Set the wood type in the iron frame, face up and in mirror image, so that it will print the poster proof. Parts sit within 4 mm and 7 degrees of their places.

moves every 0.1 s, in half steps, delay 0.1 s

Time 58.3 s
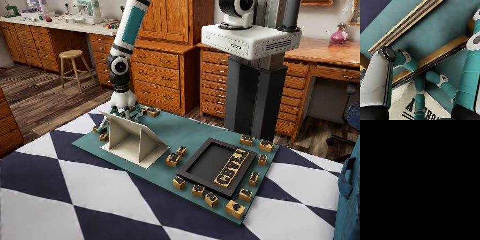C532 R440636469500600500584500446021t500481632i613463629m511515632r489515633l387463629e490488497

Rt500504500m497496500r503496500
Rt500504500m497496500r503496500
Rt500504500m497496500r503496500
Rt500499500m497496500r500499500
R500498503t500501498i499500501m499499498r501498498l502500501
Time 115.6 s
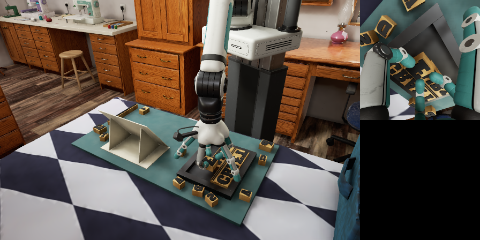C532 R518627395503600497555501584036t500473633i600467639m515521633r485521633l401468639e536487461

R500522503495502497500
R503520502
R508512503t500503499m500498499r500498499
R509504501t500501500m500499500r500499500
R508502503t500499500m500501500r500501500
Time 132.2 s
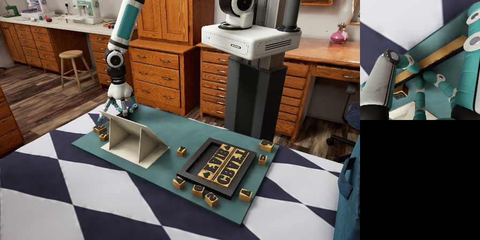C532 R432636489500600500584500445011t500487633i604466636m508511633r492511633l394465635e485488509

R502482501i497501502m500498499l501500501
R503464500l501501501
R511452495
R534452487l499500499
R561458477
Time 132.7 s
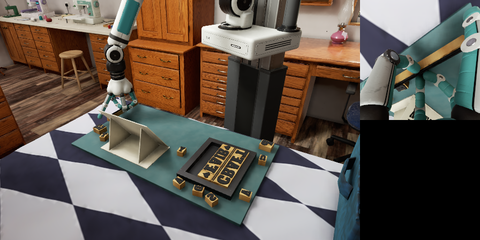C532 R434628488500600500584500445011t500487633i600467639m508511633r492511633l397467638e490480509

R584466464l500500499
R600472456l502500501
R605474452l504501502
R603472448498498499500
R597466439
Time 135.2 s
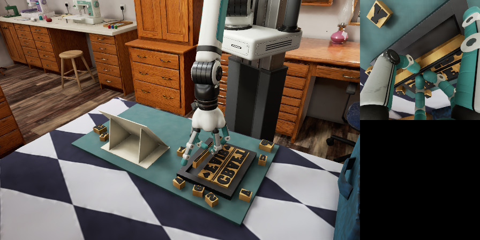C532 R519626406505599489584490447011t500487633i600467639m508511633r492511632l400467640e534478467

hold
Rl500500501
hold
R499500504500500503500
R498506503502500504500l497499498
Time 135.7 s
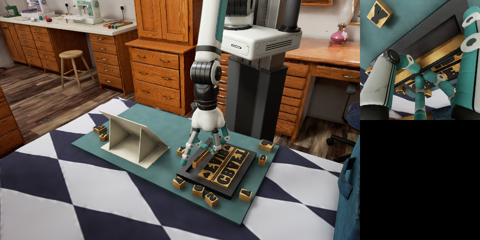C532 R519626406505599489584490447011t500487633i600467639m508511633r492511632l399467639e534478467

R499518502l495499496
R500526503502500501500
R500526503
R500520503
R502510504
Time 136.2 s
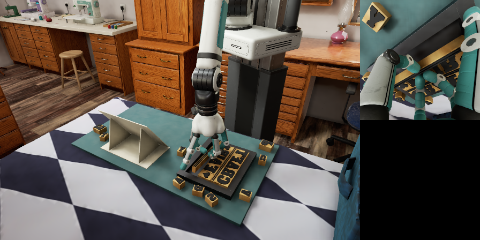C532 R518631407503599490584492447011t500487633i600467639m508511633r492511632l398467639e534483464

R503504507
R505502511
R506502512
R506502509500500500500
R503502507502500497500
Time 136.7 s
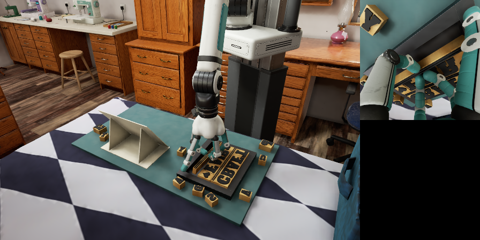C532 R519632407503600491584492447011t500487633i600467639m508511633r492511632l398467639e534483464

R501504506505500496500
R502504504506500495500
R504502501505500496500
R506500499t500502499r501498499l497499498
R507498497t500501500m500499500r500499500l499500499
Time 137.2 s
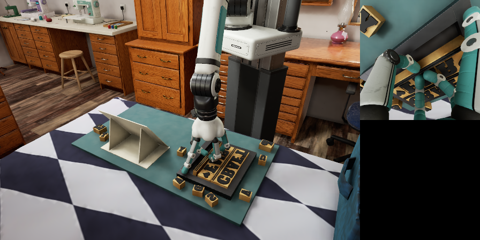C532 R519633408507600496584492446011t500487633i600467639m509511633r492511633l398467639e533485463

R506500499t500499500m500501500r499500500l501500500
Rr499501500l501500500
Rt500498500m501501500
Rm501502500r499502500
Rt500497500m502503500r498502500l498500499
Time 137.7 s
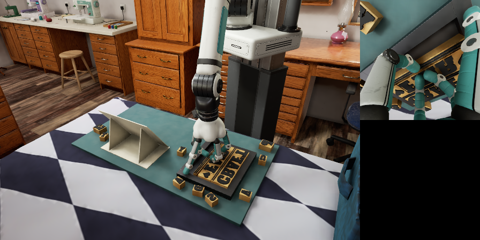C532 R520633407506600496584492446014t500485633i600467639m509512633r491512633l400468640e534485463

Rm501502500
Rl497500498
Rr499501500
R500494503t500496500i504499497m503503500r498504500l496499497
R500490503t500493500i507498495m504506500r496506500l493497495
R499480502i511497492l490496491
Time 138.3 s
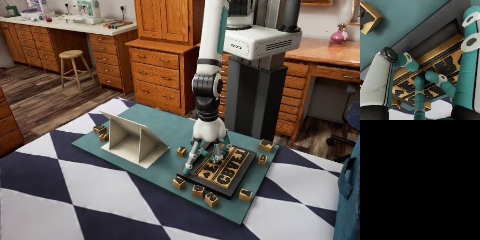C532 R520633407507600496584492446020t500482633i601467639m511514633r489514633l398468639e534485463

R495470504
R482464512500498503500i506498495r499502500
R464468523504496505500r500501500
R438478535504494508500
R423490543505492511500i501500499l497499498
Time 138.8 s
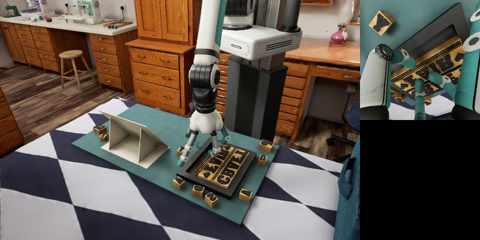C532 R515626410504600498585495448033t500476633i612463630m514520633r485520633l392465633e531480468

R423500543505492511500
R433506538505494511500l496499496
R456508527504496508500l497499497
R478504517i502499498
R493500507
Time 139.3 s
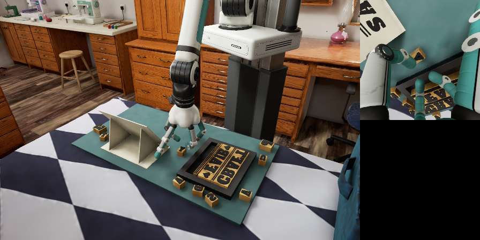C532 R498627419497600501588503453033t500476633i611464631m514520633r486520633l388464630e526480470

hold
Ri501500499
hold
hold
R500504503
R502512501500498500500i502499498
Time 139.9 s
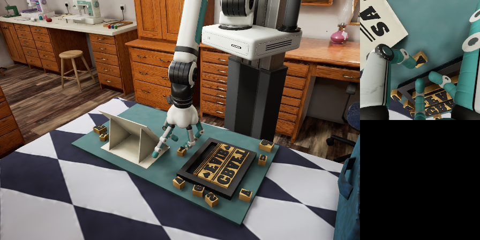C532 R497627420496600502588504453033t500476633i611464631m514520633r486520633l387464629e525480470

R502528501500496500500
R500538500500496500500
R500532500i501500499
R500518503t500502500m499498500r501498500
R500508503t500506500m497496500r503496500
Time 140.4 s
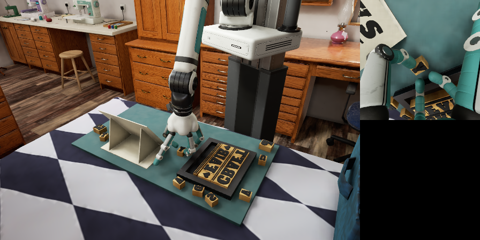C532 R497635419497600502589504455033t500476633i613463629m514520633r486520633l387464629e524485467

Rt500509500m495493500r505493500
R502500501t500505500m497496500r503496500
Rt500500499
Rt500502498i498500502m499498498r501498498l501500501
R500498503500498500500t500503497i495501504m499498497r501498497l506502505
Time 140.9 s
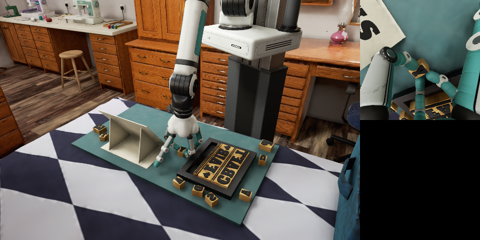C532 R497636419496600502589504455022t500481633i613463629m511516633r489516633l387464629e524486466

Rt500504498i494502505m499498498r501498498
Ri495502505l506502505
Rt500503499i494502505m500497499l506502505
R500492503i494502505r500497499l506502504
R502482501i496501503l506502504
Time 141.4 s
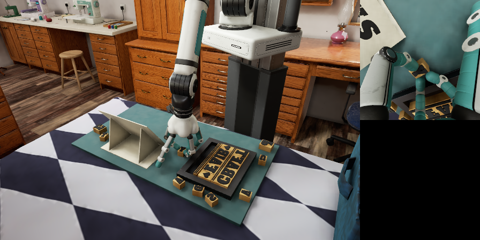C532 R497636419496600502590504456022t500482633i606466636m511516633r489516633l395466636e524486466

R504466501
R512452504500502500500
R534452507500506500500
R553462508500512500500i499501501
R561474511500534500500
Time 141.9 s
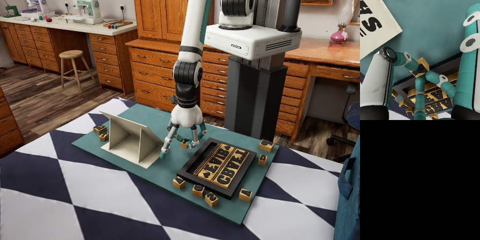C532 R502626420496600502588504453022t500481633i603466638m511515633r489515633l400468639e527479470

R555482512498558499500
R545488513498576499500
R535492513498588499500i501499499r499497499
R531498512500594497500
R531504512500594497500
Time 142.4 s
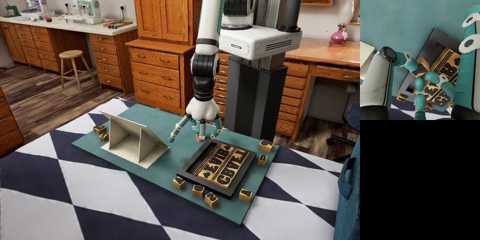C532 R515623422498600502544503410022t500481633i602467638m511515633r489515633l400468639e534474471

R531508512501594498500i499500500m501497499
R531510512500592500500
R529512511500586500500
R525514510501576498500t500504497i498501501
R517510507501552498500
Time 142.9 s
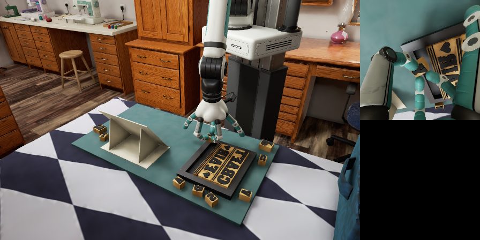C532 R523626425501600503464503407022t500481634i601467638m511515633r489515633l400468639e537474470

R509504504501528498500
R505500503500512500500
hold
hold
hold
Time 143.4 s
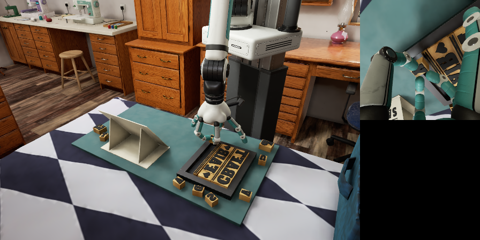C532 R524627425502600503446504416022t500481633i600468639m511515633r488515633l400468639e537475469

hold
R499498502502500501500
R499500502503498502500
R499504502505498503500
R499510502
